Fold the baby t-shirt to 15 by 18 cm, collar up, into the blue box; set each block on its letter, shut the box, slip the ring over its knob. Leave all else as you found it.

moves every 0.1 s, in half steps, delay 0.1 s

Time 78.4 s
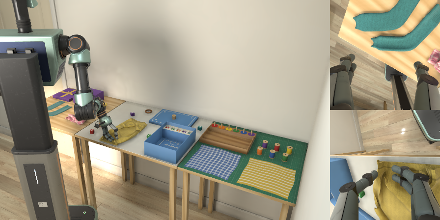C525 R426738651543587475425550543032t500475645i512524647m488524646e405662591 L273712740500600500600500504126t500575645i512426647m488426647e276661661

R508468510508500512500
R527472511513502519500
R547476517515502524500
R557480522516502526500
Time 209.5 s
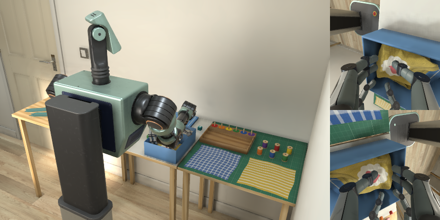C525 R514727612461591487447466422030t500476645i512523646m488523647e509672545 L492727624511591461535533588030t500524646i512477647m488477647e438672583

R511466502507500495500 L497468510508500497500
R512470504508500497500 L498468513507500495500
R515470505508500497500 L497468516507500495500
R515470505507500495500 L497470516509500495500
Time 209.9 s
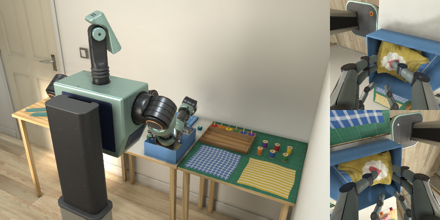C525 R517720613464593492446472420030t500476645i512523646m488523647e508673544 L492720627513593466536527589030t500524646i512477647m488477647e438673582

R515470505509500495500 L496470514509500495500
R515470505509500495500 L495470515509500495500
R517472505509500495500 L493470517509500497500
R518472504509500495500 L494472519509500497500
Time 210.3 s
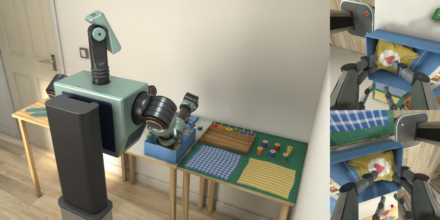C525 R520715615467594497445479419030t500476645i512523646m488523647e509673544 L491715630517594472537521591030t500524646i512477647m488477647e437673582

R518472504509500497500 L494474519509500495500
R519472506509500497500 L494474519509500495500
R519476506509500495500 L493476517507500495500
R516480503507500495500 L495478515508500497500
